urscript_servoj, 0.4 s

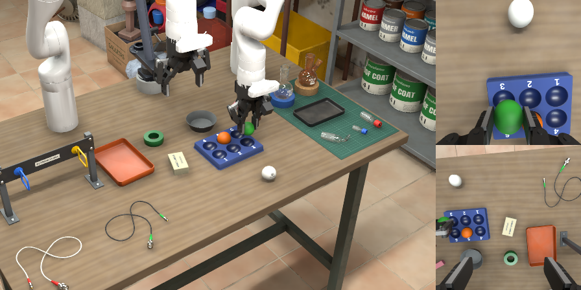R joints 5 23 -35 88 13 74 139, 444 -119 279, 0 0 -100, 0 -100 0, 85. L joints 1 46 -50 100 43 55 110, 447 86 94, 0 0 -100, 0 -100 0, 37. Camera 1599 -734 1096, -67 42 -61, 52 86 2
servoj([0.0823, 0.4010, -0.6068, 1.5282, 0.2335, 1.2854, 2.4235]) # right
rq_move(0) # right
servoj([0.0246, 0.8054, -0.8782, 1.7520, 0.7500, 0.9547, 1.9284]) # left
rq_move(145) # left

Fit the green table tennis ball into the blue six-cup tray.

servoj([0.0831, 0.4010, -0.6067, 1.5276, 0.2341, 1.2863, 2.4229]) # right
servoj([0.0147, 0.8030, -0.8695, 1.8003, 0.7634, 0.9169, 1.9099]) # left
rq_move(148) # left
